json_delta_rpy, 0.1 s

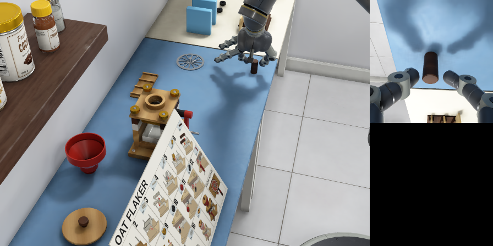R 568 -364 57, 4 -37 -93, 100 9 0, 33, tips 0 -30 176, 30 125 157, 0 27 178, -30 123 158. Base. Camera 236 1090 1098, 28 -68 -67, -93 -38 -1

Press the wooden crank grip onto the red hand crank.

{"arm": {"position": {"x": -0.2, "y": -0.6, "z": -4.2}}}
